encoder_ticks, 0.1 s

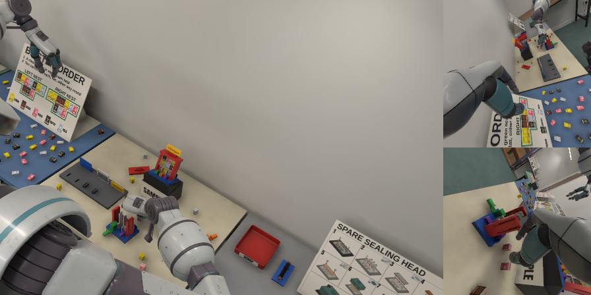R joints 50 50 -69 116 62 -36 -51, 539 -40 55, 47 15 -87, -15 98 9, 22, tips 22 28 153, 22 88 155, 8 54 93. L joints 79 67 -57 70 113 -88 -73, 674 564 328, 0 0 -100, -26 96 0, 16, tips 22 -32 153, 23 -84 154, 9 -54 93. Torso joints 547. Base. Camera -224 -643 1274, 69 30 -66, 53 -83 17
2612,2618,1269,3372,2750,1641,1471,22,22,28,153,22,88,155,8,54,93,2948,2811,1403,2843,3334,1045,1215,16,22,-32,153,23,-84,154,9,-54,93,547,0,0,2048

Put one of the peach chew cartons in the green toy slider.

2610,2617,1267,3369,2748,1643,1470,22,22,28,153,22,87,155,8,54,92,2947,2811,1403,2843,3335,1045,1215,17,22,-32,153,22,-84,154,9,-54,93,547,0,0,2048
